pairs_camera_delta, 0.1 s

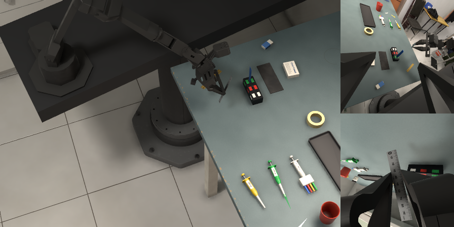R 171 -74 1846, 65 60 47, -11 -53 84, 14. L 392 -424 1828, -23 97 -2, -97 -23 -12, 66. Camera 1630, -5 -53 -85

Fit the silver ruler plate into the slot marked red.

R: position x=+12 y=-10 z=-2 rotation rx=+4.3 ry=+3.7 rz=-5.6 grip=-10 | L: position x=+0 y=+0 z=+0 rotation rx=+0.0 ry=-0.1 rz=+0.0
